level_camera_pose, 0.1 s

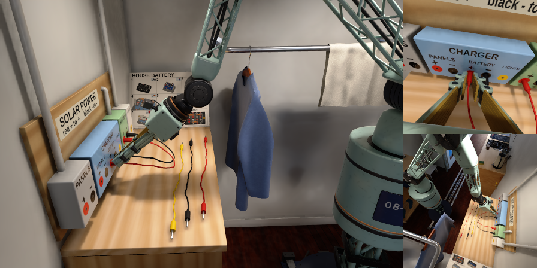R -269 422 751, -76 65 -2, -3 0 100, 14. Base. Camera 541, -1 41 91, 100 2 0
R433605438424565498497500600014 B500500500

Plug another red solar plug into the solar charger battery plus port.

R431605438423563497496500600000
